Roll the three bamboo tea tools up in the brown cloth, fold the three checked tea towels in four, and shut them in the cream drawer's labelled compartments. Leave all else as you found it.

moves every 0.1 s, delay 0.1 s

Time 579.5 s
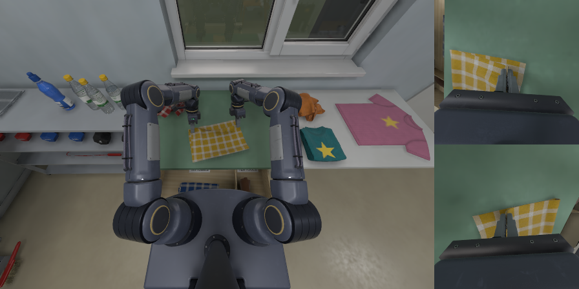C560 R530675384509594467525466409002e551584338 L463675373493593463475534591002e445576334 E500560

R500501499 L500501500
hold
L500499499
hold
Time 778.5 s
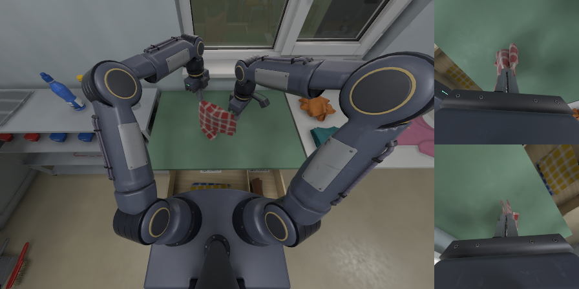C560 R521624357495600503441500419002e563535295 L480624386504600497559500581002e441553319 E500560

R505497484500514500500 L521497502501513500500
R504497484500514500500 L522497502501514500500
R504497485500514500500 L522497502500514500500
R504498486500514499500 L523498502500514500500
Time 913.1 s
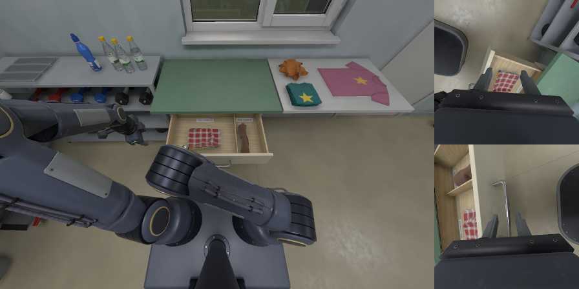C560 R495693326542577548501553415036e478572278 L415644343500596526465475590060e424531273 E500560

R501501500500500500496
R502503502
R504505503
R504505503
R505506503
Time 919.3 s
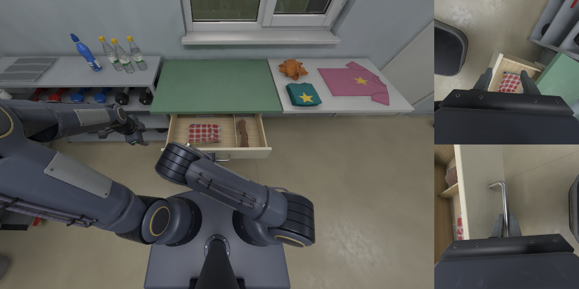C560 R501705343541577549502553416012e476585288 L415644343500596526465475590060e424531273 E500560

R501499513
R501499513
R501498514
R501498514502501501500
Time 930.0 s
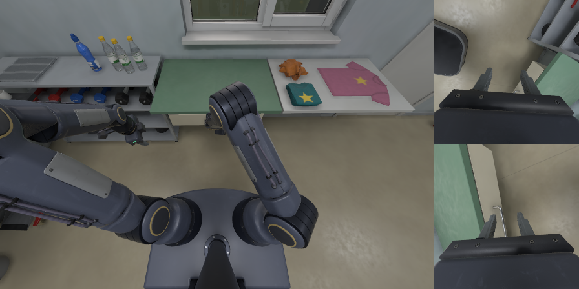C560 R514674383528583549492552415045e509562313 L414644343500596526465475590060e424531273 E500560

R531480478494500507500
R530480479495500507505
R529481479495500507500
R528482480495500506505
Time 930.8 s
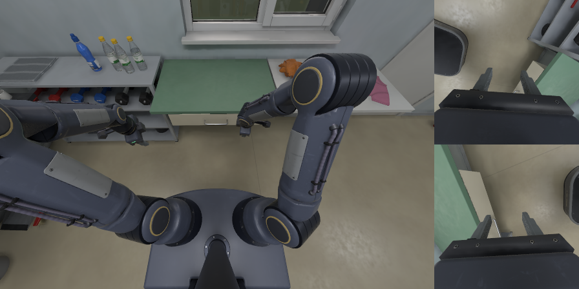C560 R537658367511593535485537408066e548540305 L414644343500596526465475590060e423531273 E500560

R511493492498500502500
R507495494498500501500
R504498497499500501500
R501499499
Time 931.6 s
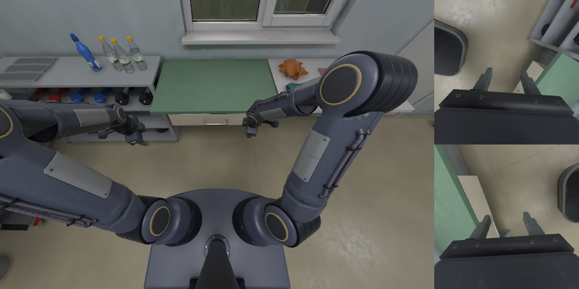C560 R542655364507594533484533407070e558538302 L414644343500596526465475590060e423531273 E500560

hold
hold
hold
hold
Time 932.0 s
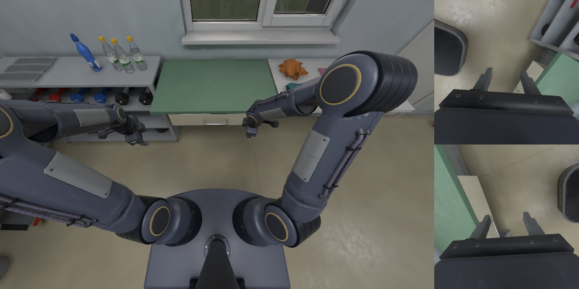C560 R542655364508594533483533407070e558538302 L414644343500596526465475590060e423531273 E500560

hold
hold
hold
hold
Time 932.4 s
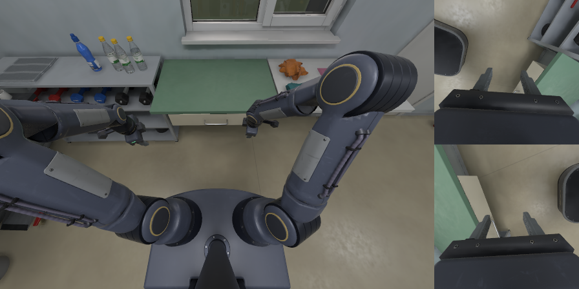C560 R542655364508594533483533407070e558538302 L414644343500596526465475590060e423531273 E500560

done
